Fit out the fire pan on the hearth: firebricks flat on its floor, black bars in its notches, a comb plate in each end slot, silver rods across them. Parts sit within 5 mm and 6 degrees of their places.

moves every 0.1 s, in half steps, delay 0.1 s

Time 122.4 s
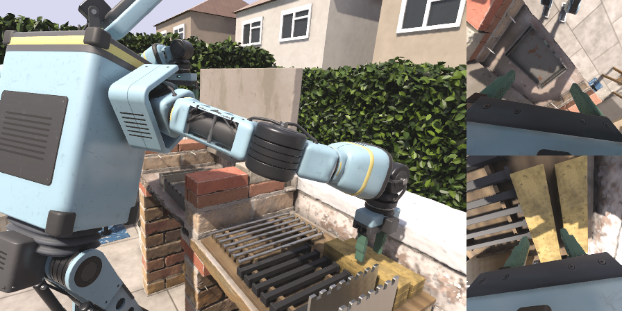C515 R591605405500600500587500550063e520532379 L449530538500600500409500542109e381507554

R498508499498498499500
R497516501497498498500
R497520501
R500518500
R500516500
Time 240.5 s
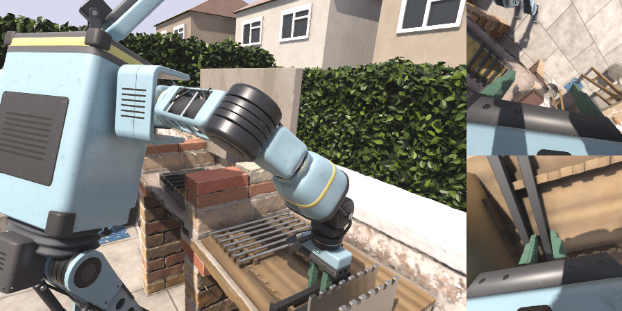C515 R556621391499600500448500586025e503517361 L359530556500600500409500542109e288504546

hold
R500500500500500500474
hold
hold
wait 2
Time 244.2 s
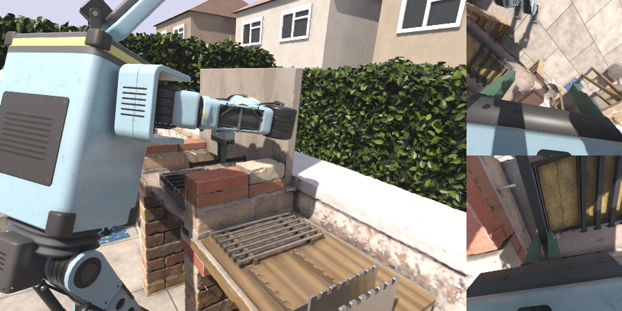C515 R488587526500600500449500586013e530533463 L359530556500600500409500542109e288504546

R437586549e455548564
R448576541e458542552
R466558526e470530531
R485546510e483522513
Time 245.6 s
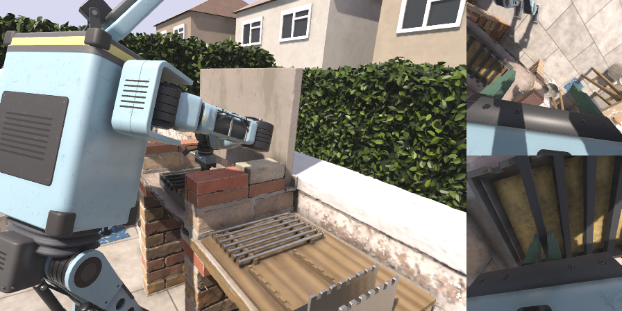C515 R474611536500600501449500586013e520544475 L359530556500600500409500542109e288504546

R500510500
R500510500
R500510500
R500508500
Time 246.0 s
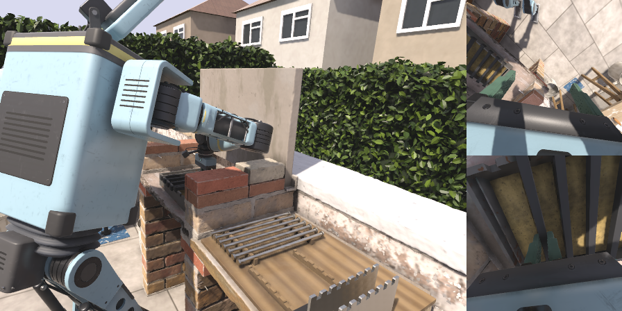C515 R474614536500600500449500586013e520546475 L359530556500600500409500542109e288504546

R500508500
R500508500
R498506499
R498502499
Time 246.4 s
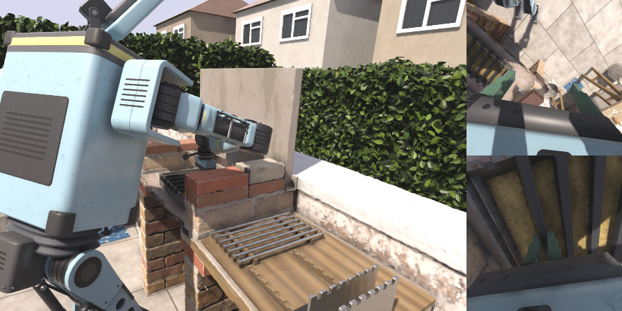C515 R474616536500600500449500586013e520547475 L359530556500600500409500542109e288504546

hold
hold
R500500500500500500512
hold
hold
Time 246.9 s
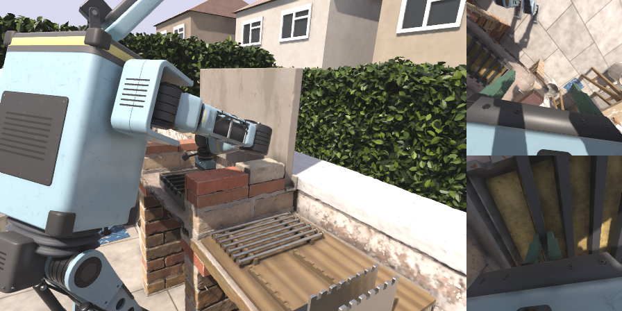C515 R474616536500600500449500586025e520547475 L359530556500600500409500542109e288504546

hold
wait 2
R503480499
R508456493
R527432478498500499500
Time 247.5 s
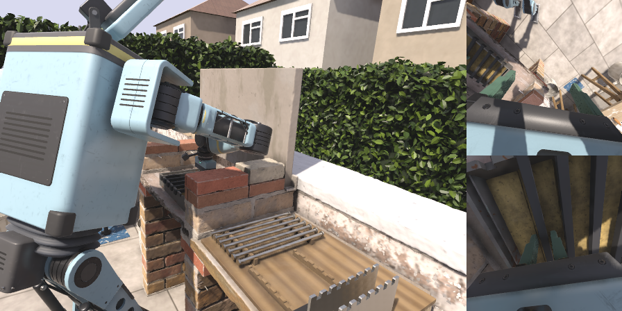C515 R474614536500600501449500586025e521545474 L359530556500600500409500542109e288504546

R545418463e540452463
R557408454497500498500e545444450
R563404448497498498500e542446444
R564400450497498498500e538448439
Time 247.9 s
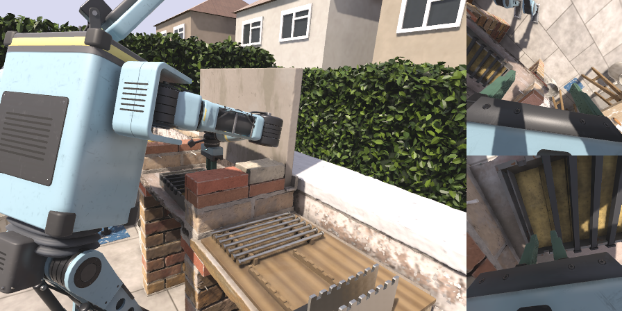C515 R483598530501600499449501586025e528537467 L359530556500600500409500542109e288504546

R564404447e533448436
R566410439494500499500e528454428
R569420429e524462419
R571436419497498498500e522468404
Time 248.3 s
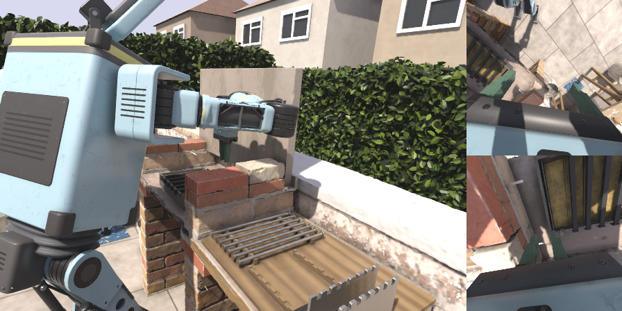C515 R499575516502600497448504586025e536524448 L359530556500600500409500542109e288504545

R571456407497498498500
R568472399495500497500
R567488393
R565500389497498498500
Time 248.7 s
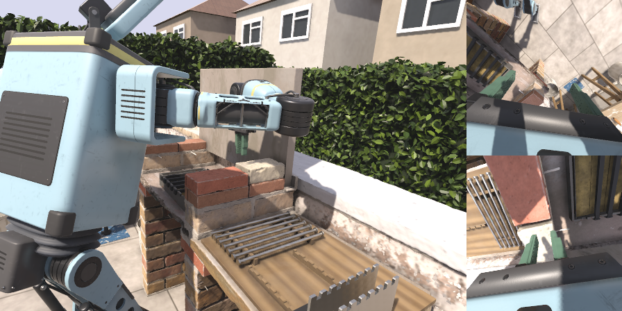C515 R514566495504600494448507585025e538520422 L359530556500600500409500542109e288504546

R560508389497498498500
R556518389
R551526389496500500500
R547532388e447488388
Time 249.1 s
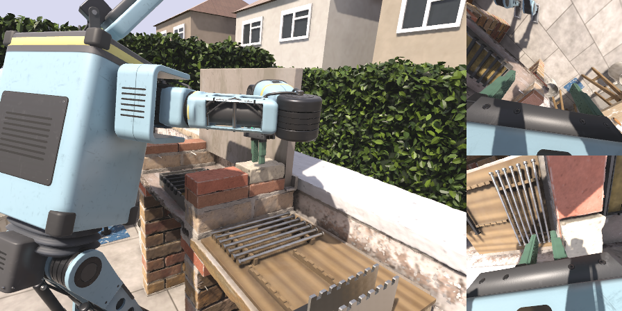C515 R527569471505600493447509584025e531517395 L359530556500600500409500542109e288504546

R544538389497500498500e440488396
R540544391498500496500e436486407
R541546390497500498500
R540548389497500498500
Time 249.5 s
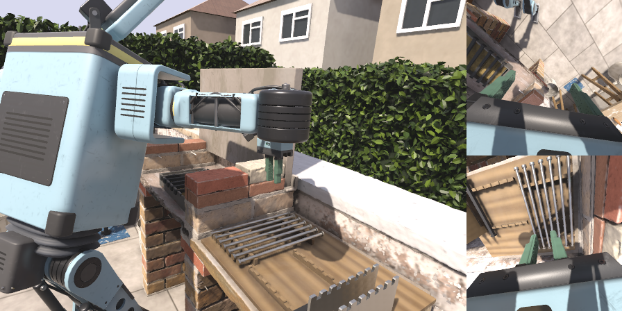C515 R536578447506599490447512584025e517514374 L359530556500600500409500542109e288504546

R540546391
R540548391497498498500e441486450
R540548391497498498500e448492458
R540548391498500496500e453492466
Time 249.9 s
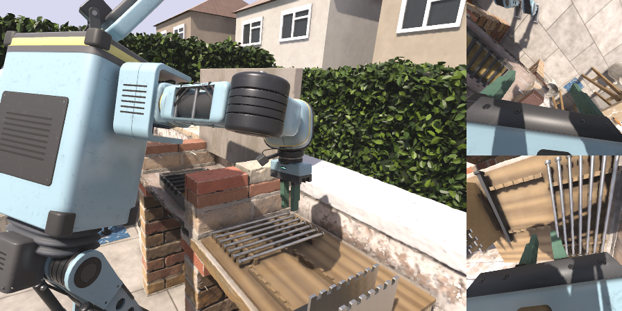C515 R544587425507599488446514583025e507511365 L359530556500600500409500542109e288504546

R541546390e461492475
R540548389497500498500e468498479
R540546391e475504483
R535542405498500496500e484508491
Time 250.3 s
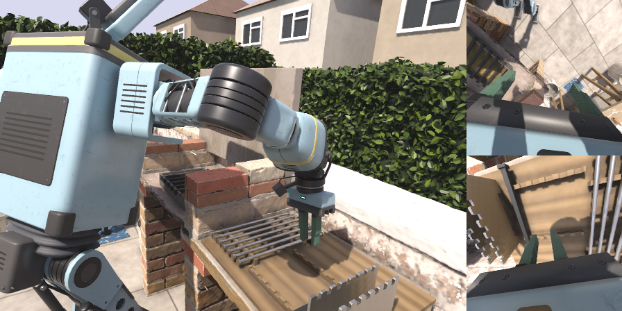C515 R554598398509599485446517583025e498510358 L359530556500600500409500542109e288504545

R530540420e493510496
R519536451e500512500
R510532476e508512502
R502524492e510508503
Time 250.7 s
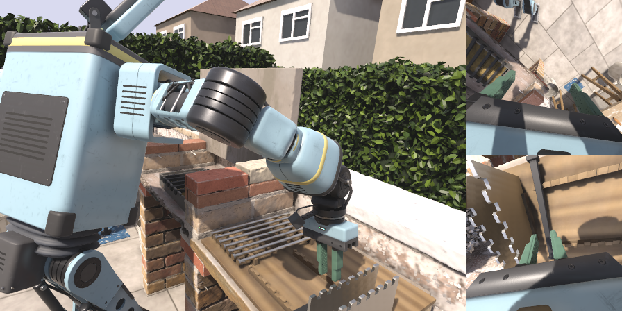C515 R559607383510598484446518582025e497512358 L359530556500600500409500542109e288504546

R501516498e507506504
R499510502e505504503
Re502502501
hold
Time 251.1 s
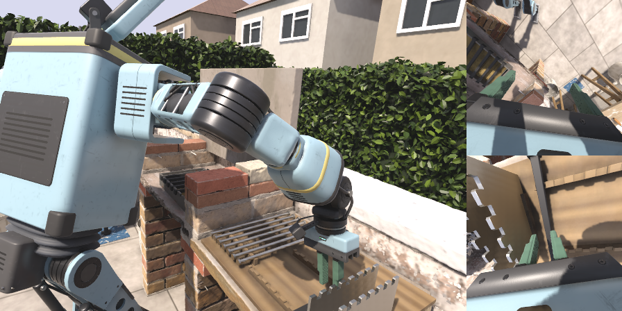C515 R559610383510598484446519582025e498513358 L359530556500600500409500542109e288504545

R500502500
hold
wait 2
R499508502500502500500
R500516504501506503500
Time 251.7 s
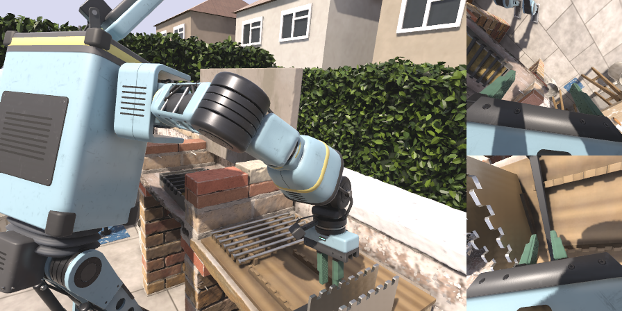C515 R559610383510598484446519582025e498513358 L359530556500600500409500542109e288504546

R500524504501506503500
R499528502502504501500
R500528500
R499526497
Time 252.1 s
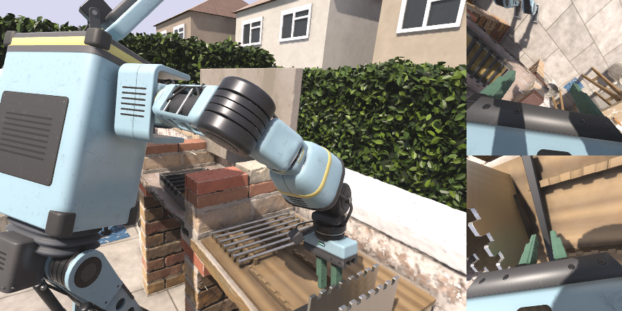C515 R559615384509599485449517584025e501515360 L359530556500600500409500542109e288504546

R501520498
R503514499
R500508500
hold
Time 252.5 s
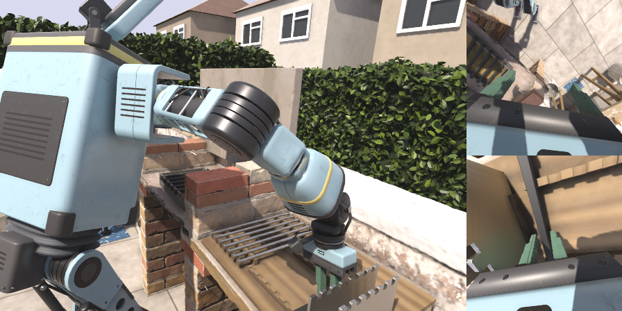C515 R559619383509598485449517584025e503517361 L359530556500600500409500542109e288504546

hold
hold
R501500498500500500474
Re497506498
R500500500
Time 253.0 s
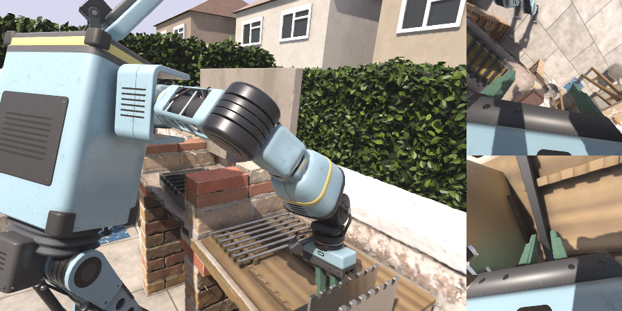C515 R559619383509598485449517584017e502517361 L359530556500600500409500542109e288504546

hold
hold
hold
R501478498
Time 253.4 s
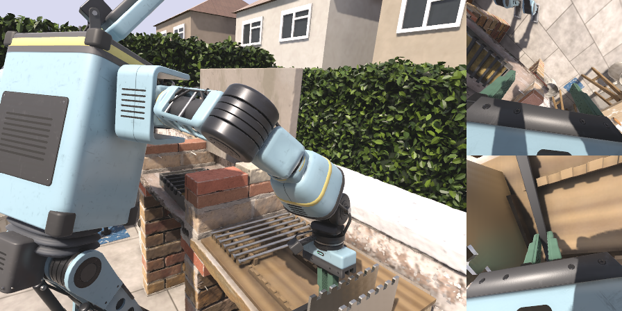C515 R559619383509599485449517584014e502517361 L359530556500600500409500542109e288504546

R497454505
R485436538
R474428573502500501500e490480494
R466430598e500488500
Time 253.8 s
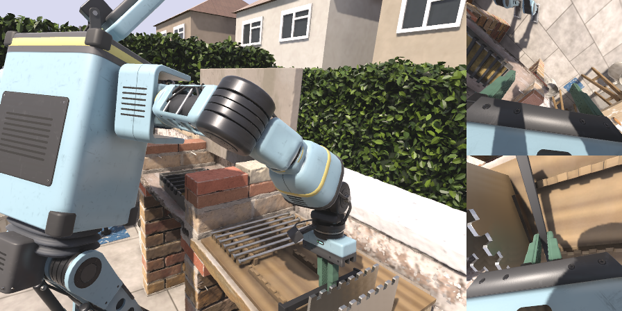C515 R557610389509599485449517585014e499513359 L359530555500600500409500542109e288504546

R461438607502500504500e513492510
R458442612e525496517
R459442613503500502500e533502524
R459440613503498502500e538506527
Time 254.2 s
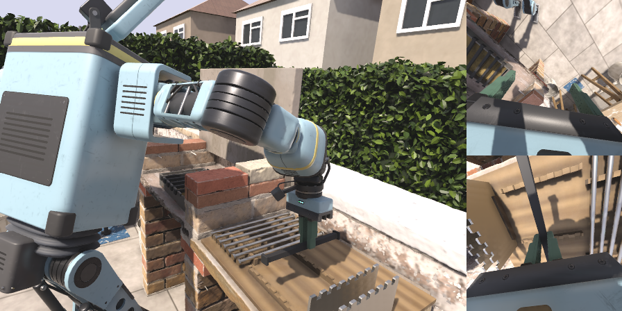C515 R549596412507599487449515585014e504511362 L359530556500600500409500542109e288504546

R458444612e548512537
R459442613503500502500e554514546
R460444611503500502500e560516556
R459442613e566516569
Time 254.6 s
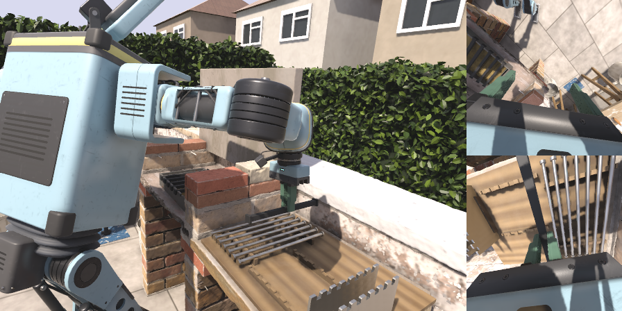C515 R541586433506599489449512585014e512513368 L359530556500600500409500542109e288504546

R459444613503500502500e566516581
R457446614e566518589
R455450613503498502500
R451456615503498502500
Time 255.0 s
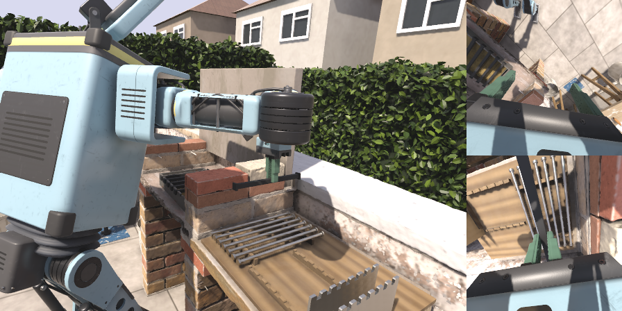C515 R531572461505600492449509586014e529518391 L359530556500600500409500542109e288504545

R447470615503500502500
R444478616503500502500
R440484615
R433496614503500502500
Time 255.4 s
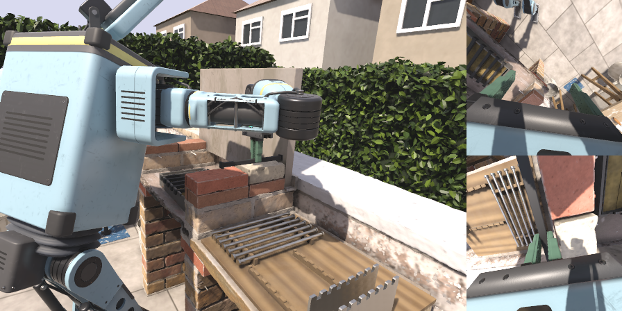C515 R521567483504600494449507586014e537519411 L359530556500600500409500542109e288504546

R429508609
R426524603503500502500
R421540595503500502500
R419560580505500503500e479524599
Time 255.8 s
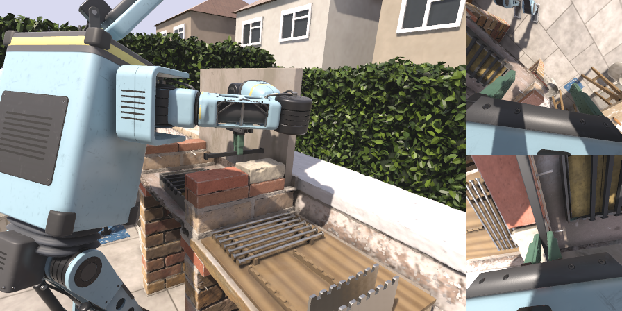C515 R505569507502600496449505586014e538521440 L359530556500600500409500542109e288504546

R419578564
R422590550503498502500
R429596542505500503500
R449600528503500502500
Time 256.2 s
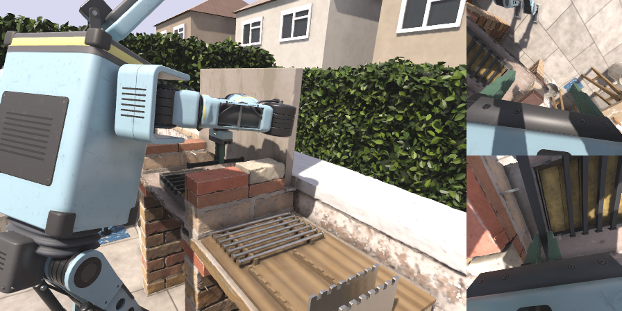C515 R486587523501600499449501586014e531532463 L359530556500600500409500542109e288504546

R469594517e479544525
R487572506e487530511
R497550501e495520501
R501532498e499512497
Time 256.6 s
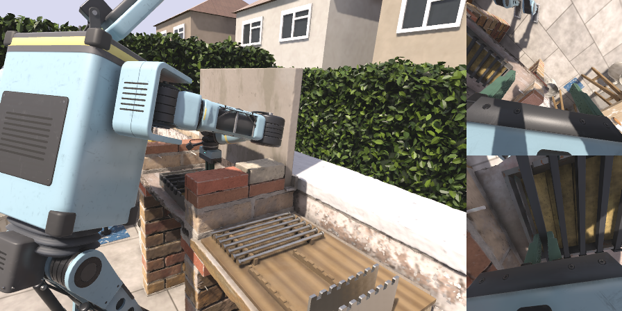C515 R480605527501600500449500586014e527539467 L359530556500600500409500542109e288504546

R501518498
R503506499
hold
R501500498
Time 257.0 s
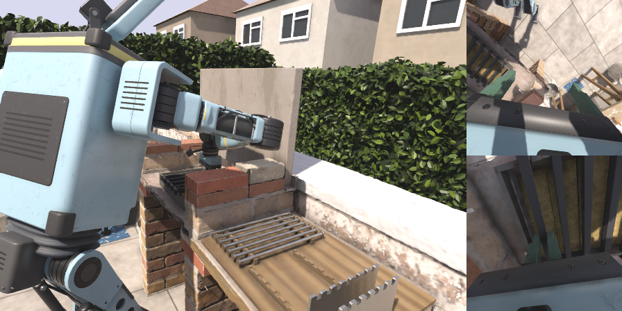C515 R480609527500600500449500586014e527540466 L359530556500600500409500542109e288504546

hold
R500498500
hold
hold
Re501490503
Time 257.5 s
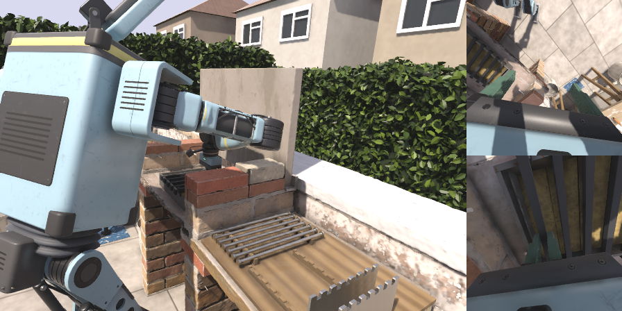C515 R480609527501600500449500586014e527541466 L359530556500600500409500542109e288504546

Re502472508
Re504458514
R498498499e503454515
Re500452516
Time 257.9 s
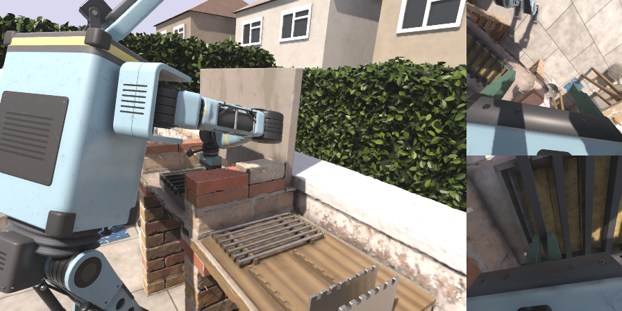C515 R480610527501600500449500586014e527536468 L359530556500600500409500542109e288504546

Re497452517
Re496452519
Re494456518
hold
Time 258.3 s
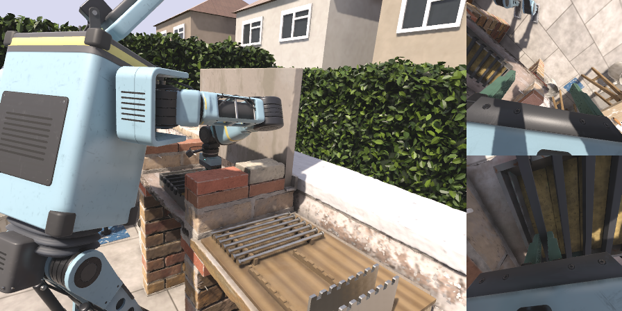C515 R480610527501600500449500586014e527526472 L359530556500600500409500542109e288504546

hold
hold
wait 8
R500500500
R500506500e498498503
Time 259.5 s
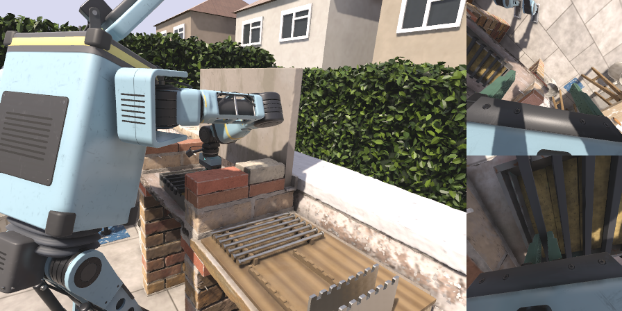C515 R480609527501600500449500586014e526523473 L359530556500600500409500542109e288504546

R500508500e498500503
R499508502e499502502
R499508502e499504502
R500510500e499504502
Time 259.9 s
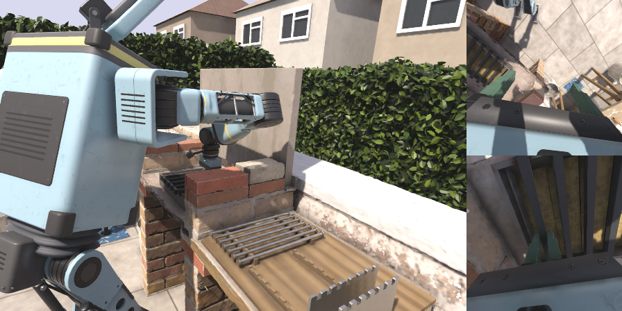C515 R480612527501600500449500586014e526523474 L359530556500600500409500542109e288504546

R500510500
R500508500
R500508500
R500506500
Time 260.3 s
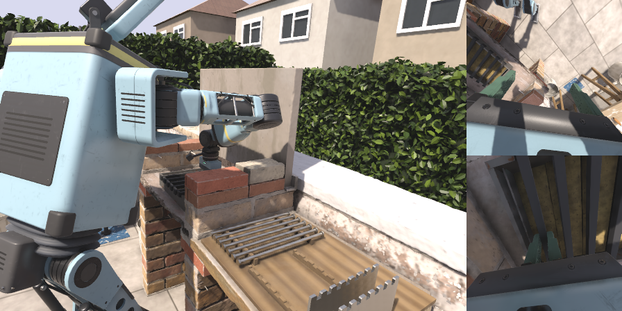C515 R480614527501600500449500586014e526525474 L359530556500600500409500542109e288504546

hold
hold
hold
R500500500502500501512
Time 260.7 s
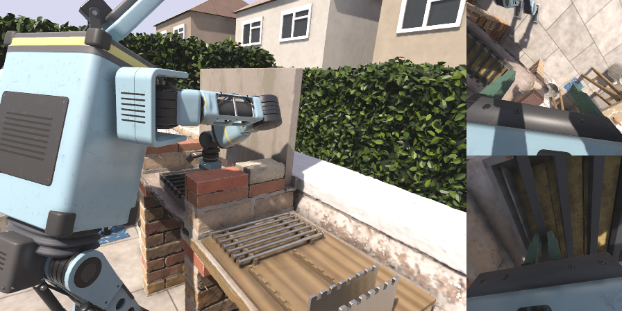C515 R480615527501600500449500586014e526525474 L359530556500600500409500542109e288504546

hold
hold
hold
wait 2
R498478499
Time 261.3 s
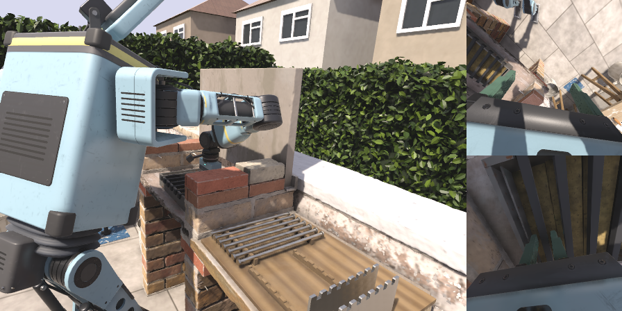C515 R480615527500600501449499586026e526525474 L359530556500600500409500542109e288504546

R501452498
R509422496
R520402489e519444467
R539394477e523440449
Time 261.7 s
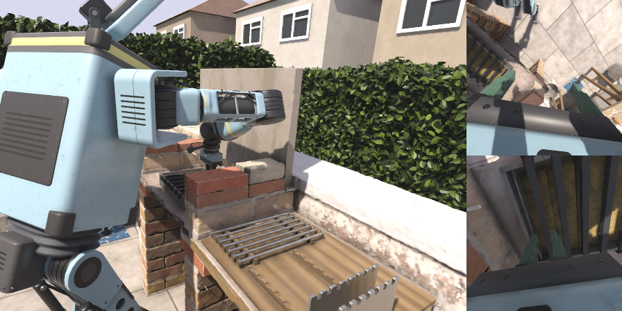C515 R482600526500600501449499586026e529517469 L359530556500600500409500542109e288504546

R555396465e529448427
R565400459
R570408451497500501500
R574418441
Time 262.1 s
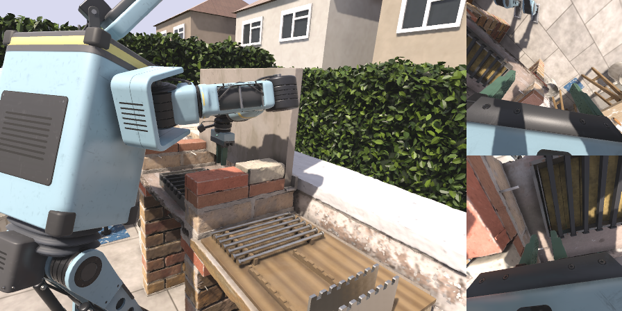C515 R496578517500600501449499586026e535508451 L359530556500600500409500542109e288504545

R575432428
R572452412
R572470401
R569488394
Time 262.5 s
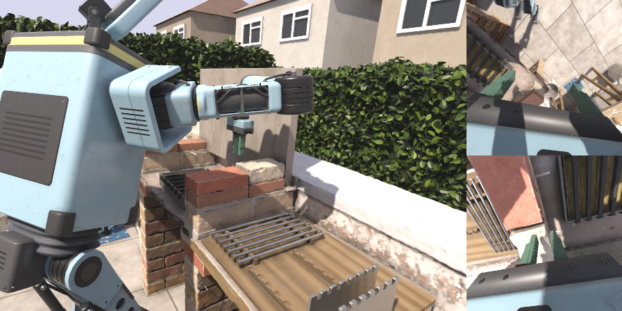C515 R512566499500600501449500586026e538510426 L359530556500600500409500542109e288504545

R566500390
R560506389
R557510387e459552376
R553514385e449558382
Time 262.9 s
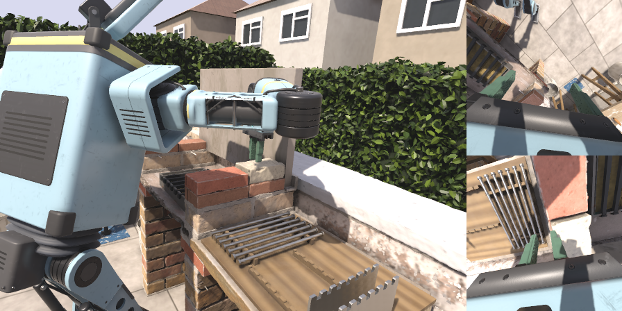C515 R525567475500600500449500586026e532520398 L359530556500600500409500542109e288504546

R550516383e439560390
R547518384e430560399
R543524384e425534406
R541526383e420500411
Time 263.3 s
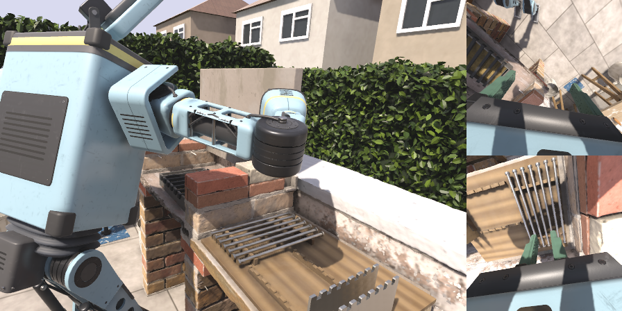C515 R535571449500600500449500586026e517531375 L359530556500600500409500542109e288504545

R542524381e419492420
R543522384e423488434
R542522385e425488442
R544524382e431494452
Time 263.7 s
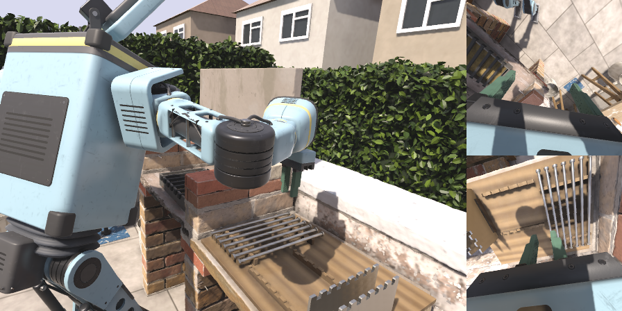C515 R544576424500600499449501586026e500529360 L359530556500600500409500542109e288504546

R542524381e440502465
R541524383e451506476
R542524385
R542524385
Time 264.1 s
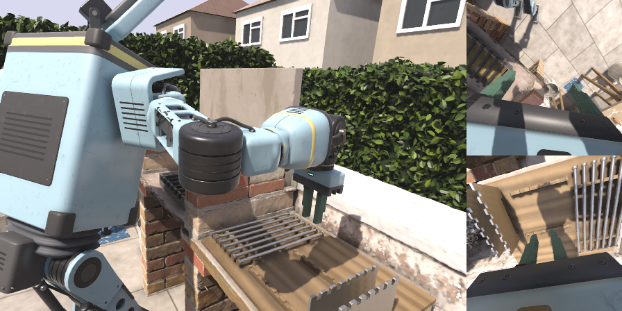C515 R553581397500600499449501586026e489529354 L359530556500600500409500542109e288505546

R542524385
R537522397e489506496
R532522414
R521526445
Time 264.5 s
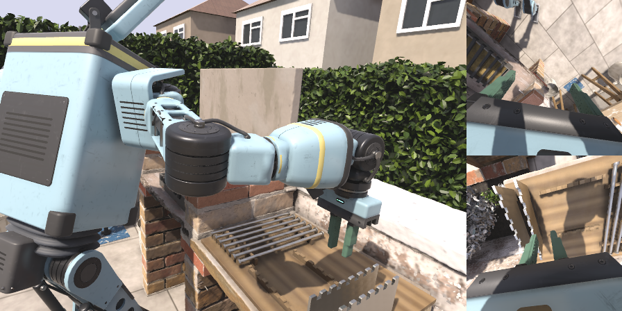C515 R561586375499600498449501586026e487530353 L359530556500600500409500542109e288504546

R511528474
R505524491
R503516499
R501510503
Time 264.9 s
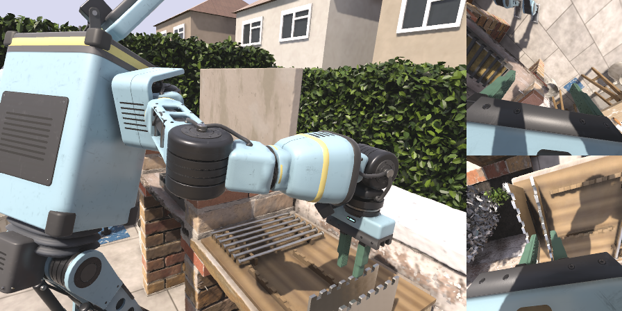C515 R562591371500600498449502586026e487531353 L359530556500600500409500542109e288504546

hold
hold
hold
hold
R500512500
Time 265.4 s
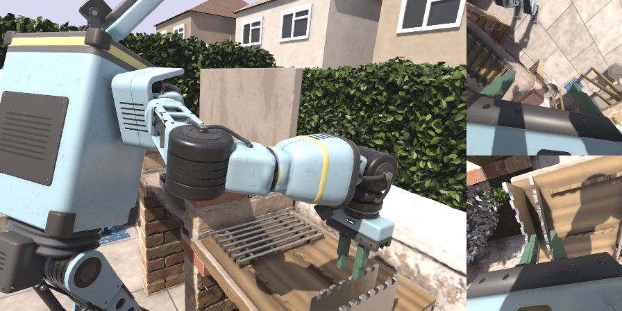C515 R562591371500600498449502586026e487531353 L359530556500600500409500542109e288504546

R500526500499500497500
R500534500
R500534500
R500532500
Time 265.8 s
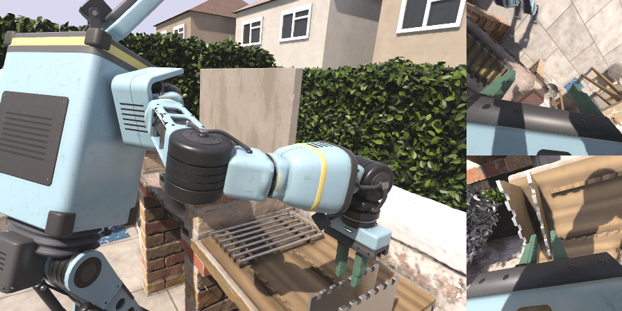C515 R562597371501600498449503586026e487533353 L359530556500600500409500542109e288504546

R500530500
R500522500e502516504
R500514500
R500506500
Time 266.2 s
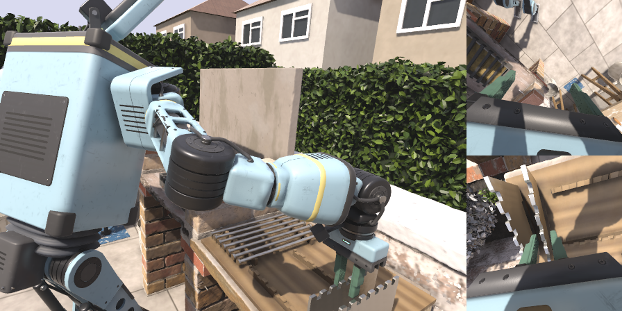C515 R562603371501600497449503586026e487536354 L359530556500600500409500542109e288504546

hold
hold
R500500500500500500474
hold
hold
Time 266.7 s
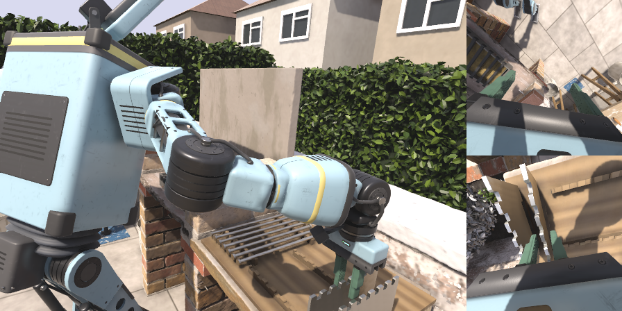C515 R562603371501600497449503586020e487536354 L359530556500600500409500542109e288504546

hold
hold
hold
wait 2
R500476500
